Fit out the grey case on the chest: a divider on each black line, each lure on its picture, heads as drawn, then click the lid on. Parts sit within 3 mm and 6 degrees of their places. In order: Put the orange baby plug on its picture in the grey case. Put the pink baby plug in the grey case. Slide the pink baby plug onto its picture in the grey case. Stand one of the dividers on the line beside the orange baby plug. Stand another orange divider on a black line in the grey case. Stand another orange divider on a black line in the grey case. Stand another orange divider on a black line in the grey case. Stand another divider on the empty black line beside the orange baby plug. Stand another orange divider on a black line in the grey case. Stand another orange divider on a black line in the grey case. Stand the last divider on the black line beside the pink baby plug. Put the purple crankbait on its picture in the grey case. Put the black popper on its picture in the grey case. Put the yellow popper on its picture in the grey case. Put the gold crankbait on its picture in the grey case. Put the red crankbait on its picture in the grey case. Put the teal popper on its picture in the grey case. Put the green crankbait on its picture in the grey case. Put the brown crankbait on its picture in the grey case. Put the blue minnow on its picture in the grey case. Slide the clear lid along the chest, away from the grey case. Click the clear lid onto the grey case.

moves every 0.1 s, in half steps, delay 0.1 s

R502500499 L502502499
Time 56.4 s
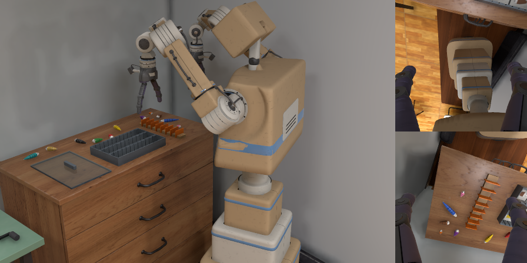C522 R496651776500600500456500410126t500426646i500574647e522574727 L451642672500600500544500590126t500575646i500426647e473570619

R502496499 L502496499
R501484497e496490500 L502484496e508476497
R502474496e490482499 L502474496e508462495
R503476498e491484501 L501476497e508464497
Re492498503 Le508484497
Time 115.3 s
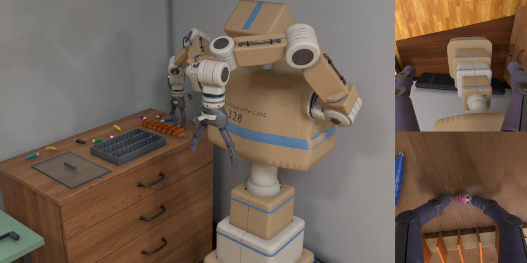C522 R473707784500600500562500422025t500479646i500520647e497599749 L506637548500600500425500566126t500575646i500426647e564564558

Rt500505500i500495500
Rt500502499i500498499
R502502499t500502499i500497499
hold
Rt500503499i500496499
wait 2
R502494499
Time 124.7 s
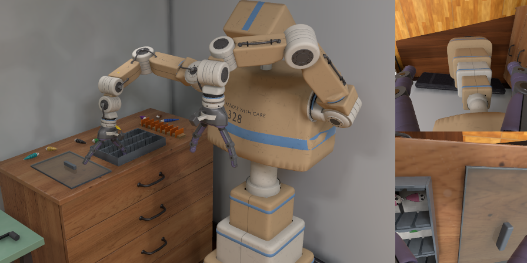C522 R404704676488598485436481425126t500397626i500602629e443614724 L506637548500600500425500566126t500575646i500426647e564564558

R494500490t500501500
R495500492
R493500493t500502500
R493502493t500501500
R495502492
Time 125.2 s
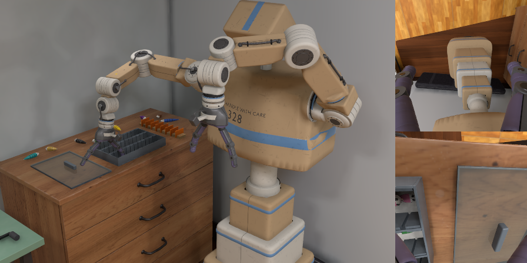C522 R402704673488598485436481425126t500399626i500602629e441617722 L506637548500600500425500566126t500575646i500426647e564564558

R495500492
R495500492t500499500
R496498493
R498490497
R502478499
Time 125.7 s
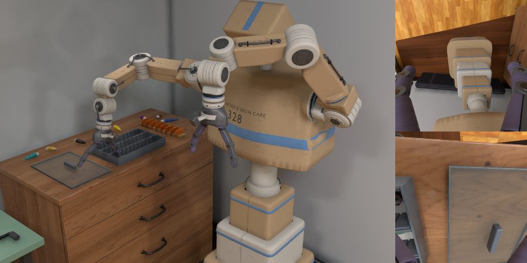C522 R400703671488598485436481425126t500398626i500602629e440618721 L506637548500600500425500566126t500575646i500426647e564564558

R503462501
R503458501
R503464501
R503478501
hold
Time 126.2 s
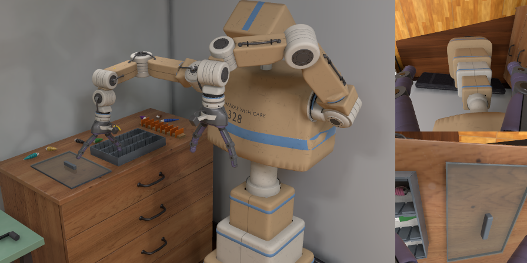C522 R400694671487598485436480425126t500398626i500602629e441616722 L506637548500600500425500566126t500575646i500426647e564564558

hold
hold
Rt500501501i500499501
Rt500507507i500492507
Rt500517514i500482513
Rt500523517i500476516
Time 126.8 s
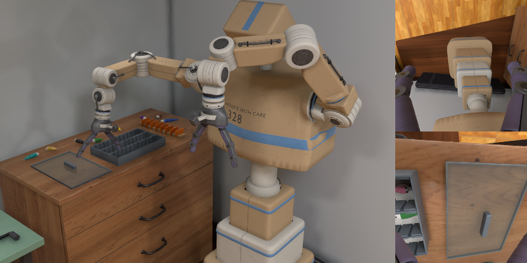C522 R400694671487598485436481425126t500405633i500596634e441616722 L506637548500600500425500566126t500575646i500426647e564564558

Rt500520513i500478512
Ri500486507
hold
Rt500502501
hold
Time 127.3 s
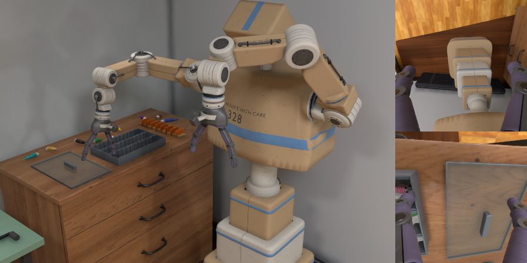C522 R400694671487598485436481425126t500425646i500574646e441616722 L506637548500600500425500566126t500575646i500426647e564564558

R506496513500506500500t500512500i500487500
R512492535502514499500
R520490563503524498500t500510499i500489500
R529490583502532496500t500507499i500489499
R531490599502536496500t500506500i500488500
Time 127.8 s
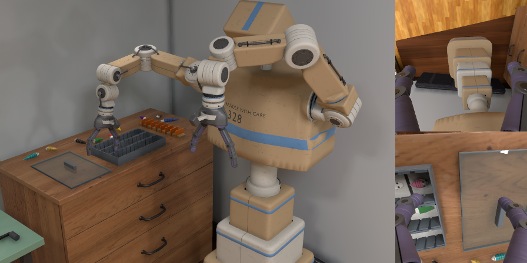C522 R403692684487599489424483437105t500439646i500560647e447607728 L506637548500600500425500566126t500575646i500426647e564564558

R535492608502540496500t500506500i500488500
R535494608502542496500t500506500i500487500
R533496609502542496500t500507500i500488500e555468531
R533496609501542494500t500507500i500488500
R534498611503542493500t500508500i500488500
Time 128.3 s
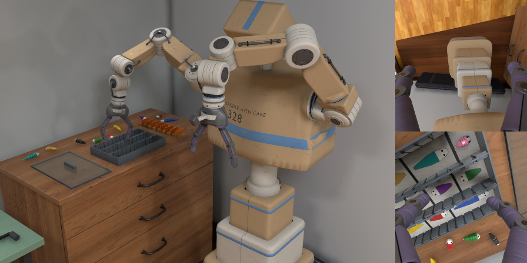C522 R412690714488599496405487471075t500449646i500541646e464595738 L506637548500600500425500566126t500575646i500426647e564564558

R533498614503542493500t500508500i500488500
R532500612501542494500t500509500i500488500
R534502611501542494500t500508500i500488500
R533502609501542494500t500511500i500488500
R533502609500542496500t500512500i500488500
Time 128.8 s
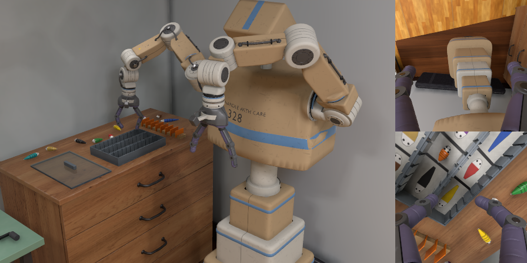C522 R421690745493600500401493511045t500462646i500524647e473592742 L506637548500600500425500566126t500575646i500426647e564564557

R532504612500542496500t500512500i500495500
R532506612501542494500t500512500i500495500
R532508612501542494500t500512500i500496500
R533508605500540496500t500507500i500499500
R532510600500538496500t500507497i500486495
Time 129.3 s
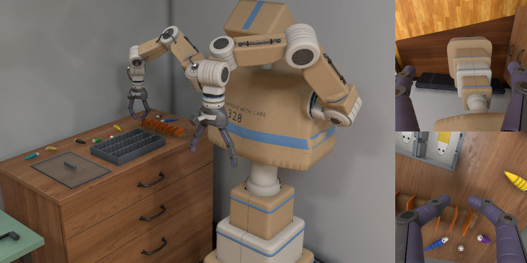C522 R431692778499600500415499552019t500481646i500516647e472598743 L506637548500600500425500566126t500575646i500426647e564564557

R525512586501532497500t500505500i500499500
R517512565501524497500t500509497i500487495
R511508540502516499500t500517493i500478489
R504504518t500499501i500505502
hold
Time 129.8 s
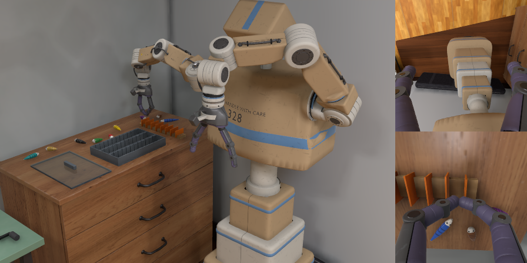C522 R434694790500600500424500565000t500490643i500503642e464609741 L506637548500600500425500566126t500575646i500426647e564564557

hold
R502500499i500506502
hold
hold
R499516503
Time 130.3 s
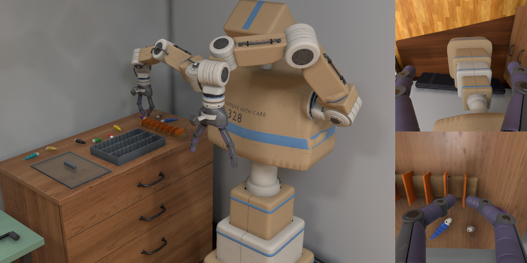C522 R434694790500600500424500565013t500485646i500514647e464609741 L506637548500600500425500566126t500575646i500426647e564564557

R496530505
R496528505
R498520504
R501514502
R503508501
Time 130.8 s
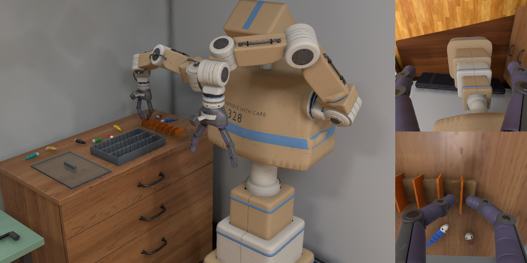C522 R433700791500600500424500565013t500485646i500514647e462615741 L506637548500600500425500566126t500575646i500426647e564564557

R503504501
hold
hold
R502502499t500505500i500495500
R502504499
R502504499t500505500i500494500
